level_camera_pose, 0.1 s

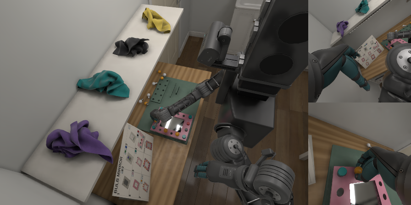R -119 1187 605, 0 100 -1, -63 1 78, 21, tips 13 26 124, 24 62 125, 5 62 124, -10 43 56. L 140 676 120, 0 100 0, 93 0 -36, 96, tips 15 12 123, 21 -106 124, 4 -106 125, -13 -107 122. Base. Camera 1250, -9 84 54, 99 11 0
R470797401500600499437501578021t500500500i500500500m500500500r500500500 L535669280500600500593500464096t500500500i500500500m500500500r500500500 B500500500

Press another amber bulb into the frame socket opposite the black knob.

R471797402501600499437501578006t504518495i499494498m500493498
